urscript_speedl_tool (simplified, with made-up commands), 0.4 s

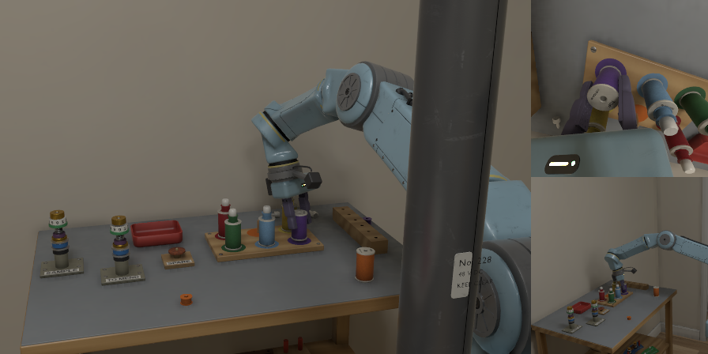R 57 442 1185, 19 97 -18, -70 0 -71, 32. Base. Camera 1297, 0 28 96, 100 0 0

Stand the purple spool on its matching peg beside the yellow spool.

speedl(in_tool([-0.002, -0.001, 0.008, 0.00, 0.00, 0.00]), a=5)
rq_move(90)
set_base([0.000, 0.000, 0.000])
